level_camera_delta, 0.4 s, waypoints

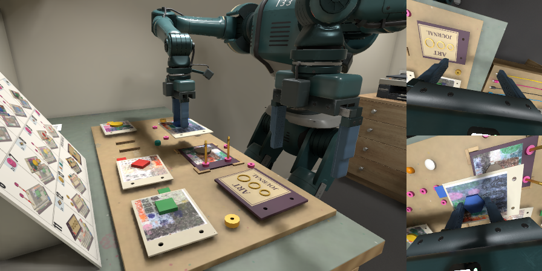R -67 196 706, -1 100 0, 45 0 -89, 47. L 155 151 357, 0 100 0, 45 0 -89, 110. Base. Camera 1097, 0 32 95, 100 1 0

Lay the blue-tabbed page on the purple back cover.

R550490489500501500473 L500500499 B499500500
